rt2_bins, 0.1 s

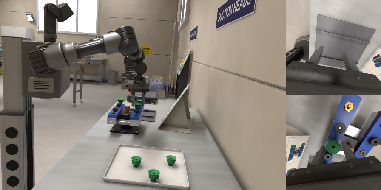R 539 -44 150, 0 0 -100, -94 -34 0, 52. L 528 391 167, 0 0 -100, 97 -25 0, 61. Base. Camera 328 -1397 450, 17 97 -18, 98 -16 7

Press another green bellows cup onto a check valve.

0 128 127 135 128 128 128 135 128 128 128 128 128 128 114 128 128 128
